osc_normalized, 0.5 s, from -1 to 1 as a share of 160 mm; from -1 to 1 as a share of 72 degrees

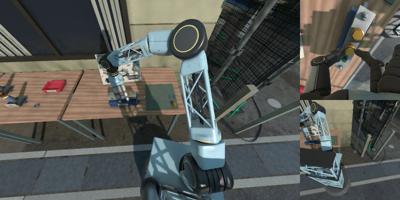R 481 587 987, -1 0 -100, -79 -61 1, 30, tips 0 -28 176, 30 125 157, 0 26 178, -30 124 157. Base. Camera 11 220 1626, 56 13 -82, 23 -97 0

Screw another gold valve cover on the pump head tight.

[-0.001, 0.001, -0.001, -0.003, 0.001, -0.048, 0.90, 0.000, 0.045, -0.017, 0.000, -0.029, 0.022, 0.000, -0.081, -0.027, 0.000, -0.022, 0.022, 0.000, 0.000, 0.000]
